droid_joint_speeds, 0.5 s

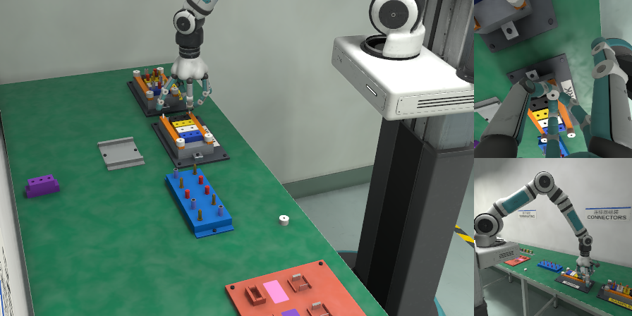R joints 36 48 99 0 33 -150, 501 -316 84, 0 0 -100, -42 91 0, 17, tips 0 -16 146, 93 -30 144, 10 14 146, -10 13 146, -89 -29 145. Torso joints 783. Base. Camera 797 1233 884, -23 -81 -53, -97 26 3

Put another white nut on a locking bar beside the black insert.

[0.00, 0.05, -0.03, 0.00, -0.03, 0.00, 0.99, 0.000, 0.000, 0.000, -0.006, 0.002, 0.003, 0.000, 0.000, 0.000, 0.000, 0.000, 0.000, 0.000, 0.000, 0.000, 0.000, 0.000, 0.000, 0.000]
